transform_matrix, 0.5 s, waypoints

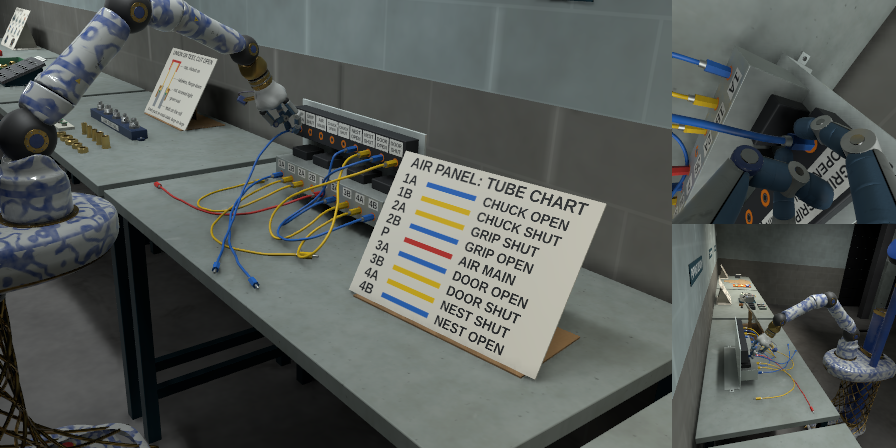R 732 77 192, 51 -1 -86, 86 0 51, 29, tips 0 28 103, 17 9 147, -17 10 146. Base. Camera -236 -1452 609, 56 75 -36, 81 -59 2
matrix: 0.005 0.858 0.514 0.732 1.000 -0.002 -0.006 0.077 -0.004 0.514 -0.858 0.192; gripper: 0.029; thumb: 0.000 0.028 0.103; index: 0.017 0.009 0.147; middle: -0.017 0.010 0.146
base: 0.000 0.000 0.000

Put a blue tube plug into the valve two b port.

matrix: 0.018 0.864 0.503 0.718 1.000 -0.014 -0.011 0.072 -0.003 0.504 -0.864 0.215; gripper: 0.028; index: 0.017 0.009 0.146
